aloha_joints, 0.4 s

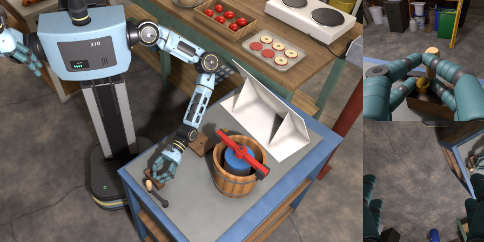R joints -23 146 65 83 -38 113 138, 372 -175 593, 0 0 -100, 0 100 0, 112, tips 19 -66 131, 19 66 131, -19 66 131, -19 -66 131. L joints 26 62 -71 94 -146 -21 -72, 498 184 78, 67 -69 -26, -72 -70 0, 0, tips 19 4 131, 19 -8 131, -19 -16 131, -19 14 131. Torso joints 767. Base. Camera 1142 152 1199, -62 13 -77, 20 98 0
[0.455, 1.087, -1.237, 1.646, -2.540, -0.370, -1.262, 0.00, 0.019, 0.004, 0.131, 0.019, -0.008, 0.131, -0.019, -0.016, 0.131, -0.019, 0.014, 0.131, -0.396, 2.556, 1.135, 1.451, -0.659, 1.969, 2.409, 1.00, 0.019, -0.066, 0.131, 0.019, 0.066, 0.131, -0.019, 0.066, 0.131, -0.019, -0.066, 0.131, 0.767, 0.000, 0.000, 0.000]

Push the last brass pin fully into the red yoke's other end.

[0.473, 1.173, -1.205, 1.777, -2.509, -0.304, -1.250, 0.00, 0.019, 0.001, 0.130, 0.019, -0.003, 0.129, -0.019, -0.010, 0.129, -0.019, 0.009, 0.129, -0.395, 2.556, 1.135, 1.452, -0.658, 1.969, 2.409, 1.00, 0.019, -0.066, 0.131, 0.019, 0.066, 0.131, -0.019, 0.066, 0.131, -0.019, -0.066, 0.131, 0.767, 0.000, 0.000, 0.000]
